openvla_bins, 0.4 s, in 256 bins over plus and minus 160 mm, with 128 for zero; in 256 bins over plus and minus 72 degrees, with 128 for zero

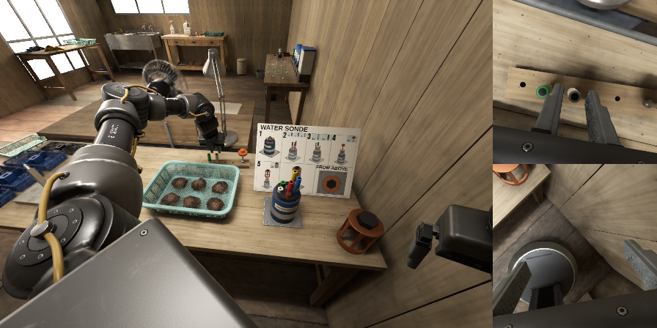R 302 156 239, 30 72 62, 78 19 -60, 110. L -152 -68 895, 2 45 89, 100 3 -4, 26. Head 40 41. Camera 633, 0 -76 -65

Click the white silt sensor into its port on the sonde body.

128 128 128 128 128 128 255 129 143 141 129 129 128 61 128 128
